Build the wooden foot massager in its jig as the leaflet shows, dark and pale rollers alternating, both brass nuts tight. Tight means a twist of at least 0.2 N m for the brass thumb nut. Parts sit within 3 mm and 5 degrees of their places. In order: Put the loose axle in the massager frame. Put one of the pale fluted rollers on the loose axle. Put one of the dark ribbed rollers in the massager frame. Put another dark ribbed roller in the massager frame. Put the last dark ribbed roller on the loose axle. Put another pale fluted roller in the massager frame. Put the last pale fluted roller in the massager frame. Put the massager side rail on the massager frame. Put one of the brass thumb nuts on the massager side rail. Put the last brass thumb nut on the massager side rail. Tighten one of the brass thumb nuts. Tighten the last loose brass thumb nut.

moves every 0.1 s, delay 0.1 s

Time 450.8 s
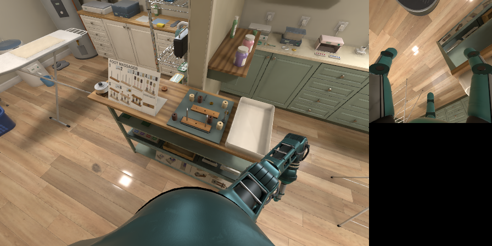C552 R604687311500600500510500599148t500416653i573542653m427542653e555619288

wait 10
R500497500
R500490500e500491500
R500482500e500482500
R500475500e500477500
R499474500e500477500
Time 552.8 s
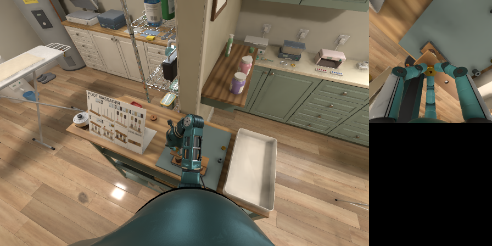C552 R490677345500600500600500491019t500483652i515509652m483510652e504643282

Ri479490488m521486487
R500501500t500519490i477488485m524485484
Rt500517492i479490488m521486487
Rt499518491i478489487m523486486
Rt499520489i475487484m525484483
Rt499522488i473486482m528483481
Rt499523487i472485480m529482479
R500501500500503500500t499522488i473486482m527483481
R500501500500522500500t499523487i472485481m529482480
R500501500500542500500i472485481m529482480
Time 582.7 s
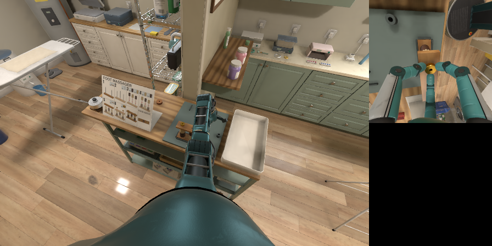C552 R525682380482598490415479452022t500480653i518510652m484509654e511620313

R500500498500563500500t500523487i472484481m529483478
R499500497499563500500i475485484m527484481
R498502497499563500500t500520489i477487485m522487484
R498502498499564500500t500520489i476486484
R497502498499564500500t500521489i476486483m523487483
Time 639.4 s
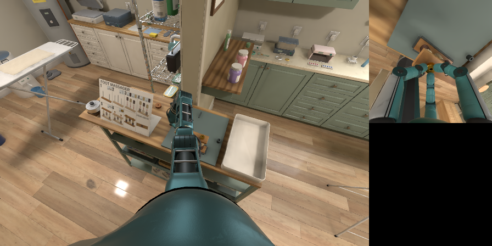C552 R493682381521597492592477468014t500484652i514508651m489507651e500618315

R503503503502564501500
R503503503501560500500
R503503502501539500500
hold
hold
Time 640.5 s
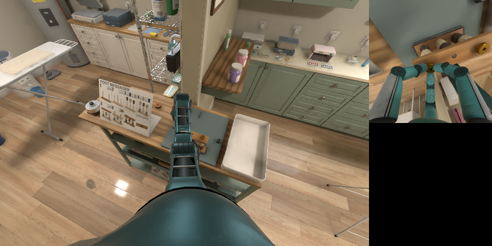C552 R493680381508598480536479409015t500483651i514508650m488507650e498622310

R499494498500451500500i507504502m491505502
R498499500500441500500t500498501m497502501
R498500502500439500500
R500501504500438500500
R500501504499438500500
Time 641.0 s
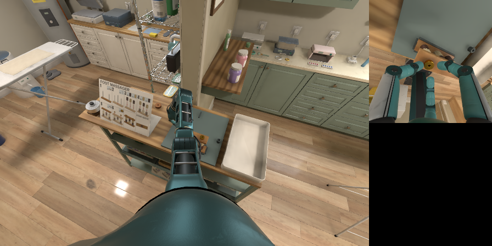C552 R493678382521598496596478481035t500474653i522513653m477513652e500618315

R500500502499438500500
R500499499500438501500
R501499498500438501500
R502499498500439500500
R501500499500439500500
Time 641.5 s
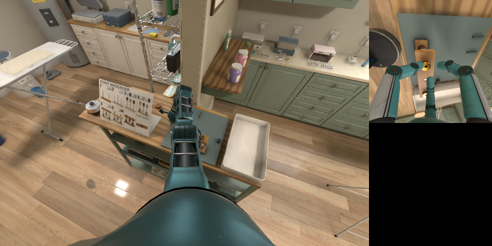C552 R493678383513598517561478576035t500474653i522513653m478513652e499609321

R501500499500439500500
R501500500499438499500
R501499500500438499500
R501499500500438500500
R502500500500438500500
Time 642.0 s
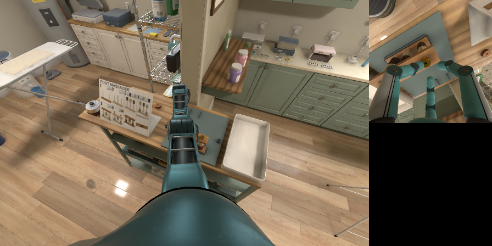C552 R494678383491598520461478589035t500474653i522513653m478513652e497607322

R501500501500438499500
R501500501500438499500
R500501501500438499500
R500500501500438499500
R499500499500439500500
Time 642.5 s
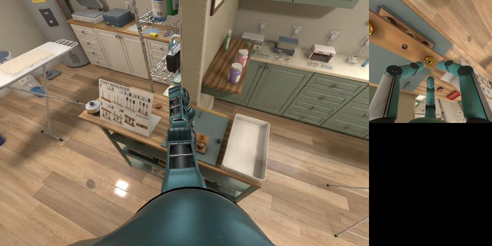C552 R494678383479598501403479506035t500474653i522513653m478513652e495613318

R500500498500439500500
R500500497501438500500
R500502497501442500500
R500509498501462500500
R500516499
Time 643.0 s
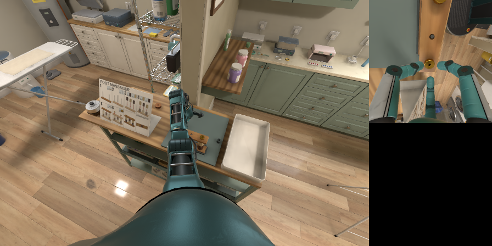C552 R494679382487598483439479423035t500474653i522513653m478513652e496621312

R500513500
R500506500
hold
R500500499500500500500
Rt500504500i497498500m502499500
Rt500506500i495497500m504498500
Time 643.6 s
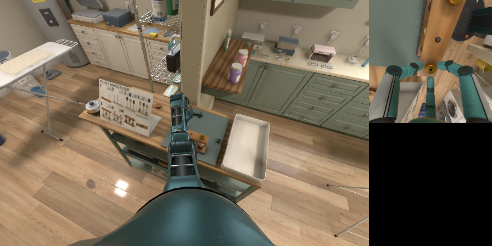C552 R494682382487598483441479422035t500474653i522513653m478513652e496621312

Rt500506500
Rt500506500i495497500m504498500
Rt500506500i495497500m504498500
Rt500501500i495497500m504498500
R499501499500505500500t500500499i499500499m504498500
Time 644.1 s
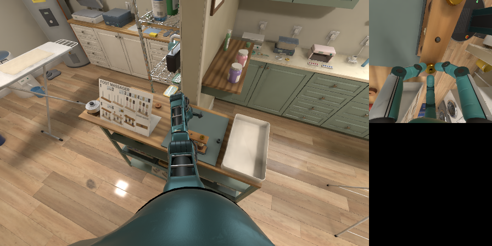C552 R494682382487598483441479422021t500482653i516509653m483510652e496621312

R499502498500525500500i500500499m504497500
R500503498500547500500m502499500
R501503498499560500500t500509497i491495496m506496497
R501502498499563500500
R500502497499564500500m505497497
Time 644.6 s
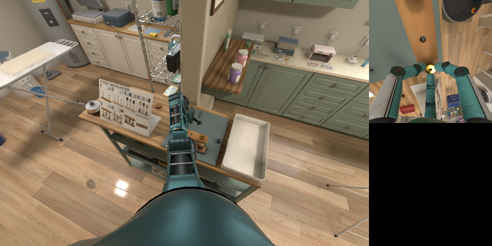C552 R494682381479598495406478475018t500481653i515509652m486508652e495618315

R499502497499564500500
R498502498499564500500i493495497
R498502498499563500500
R497502498499563500500
R497502499499564501500
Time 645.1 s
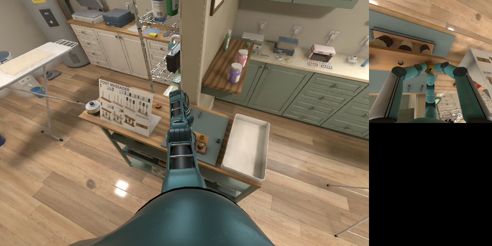C552 R494682381486598517436478573017t500481653i514508652m487508651e496611320

R497503500499564501500i494495497
R497503500499564501500i494495498
R497503501500563501500i495495498
R497503502500563501500i495495498m503497499
R497503502500564502500i495495497
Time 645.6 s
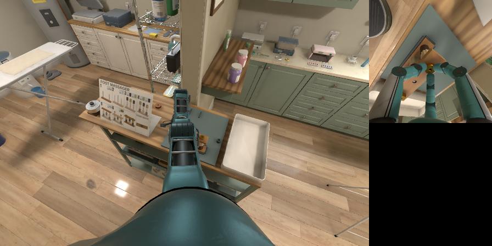C552 R493682381510598520537478590016t500482653i514508652m487507651e498610321

R498503503500564502500i495495497
R499503503501564501500i495495497m503497498
R499503503501564501500i492495496m506497497
R500503503501564501500
R501503503501564501500t500509496i491495496m507496497
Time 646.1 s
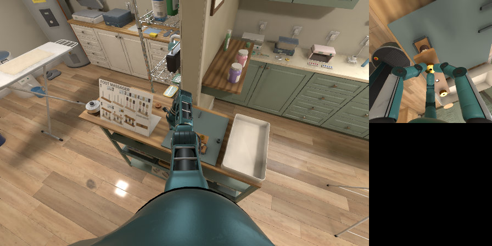C552 R493682381522597503596477516015t500482653i513508651m487507651e499616317

R501503503501564501500t500510495i490494495m508495496
R502503502501564501500t500511495i489493494m509495495
R502503502501564501500t500512494i488493493m511494494
R502503501501560500500t500513494i487492493
R501503501501539500500i486492493m513493493
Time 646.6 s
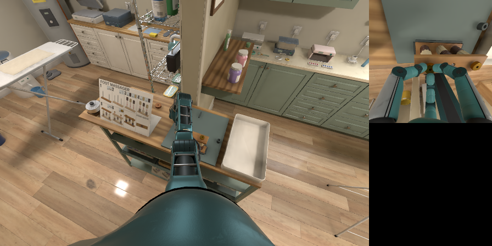C552 R493682382510598481548478415015t500482653i513507651m487508651e499622312

R500504500501517500500t500514494i485491492m514492492
Rt500513494i484491491m516491491
Rt500512494i483490489m517490489
Rt500509495
R498503499500498499500t500504498i489494493m512493493
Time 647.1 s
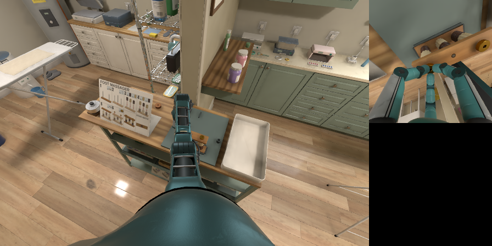C552 R493682382505598480526479406010t500489650i512507652m486508652e498622311

R499500499500497500500t500493501i501501498m500500498
R499494499499494500500t500486503i510506501m492504501
R499488500500489500500t500485503i511507501m491505501
R498489500503474501500t500489502m491505502
R500495498505458503500t500496501
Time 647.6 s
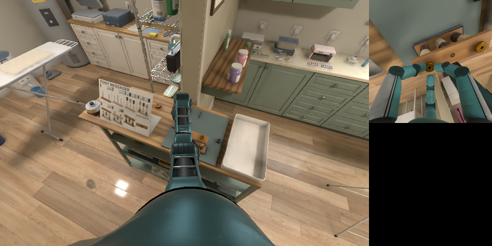C552 R493680381507598480534479408026t500477652i518510652m482511652e498623311

R501500497507450507500i501501500m499501500
R502500498508448510500t500501500
R503500499506448511500
R502500500504448509500
R501500501501451506500
